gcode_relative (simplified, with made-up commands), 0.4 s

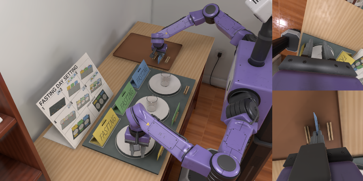R 566 -402 50, -3 -47 -88, -100 6 0, 5. L 426 448 164, -4 10 -99, 99 11 -3, 32. Base. Camera 228 1014 1094, 25 -68 -69, -94 -34 0

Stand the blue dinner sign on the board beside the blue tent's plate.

T1 G91 G1 X-0.4 Y-0.3 Z32.9 A0.0 B0.0 C0.0 S0.0
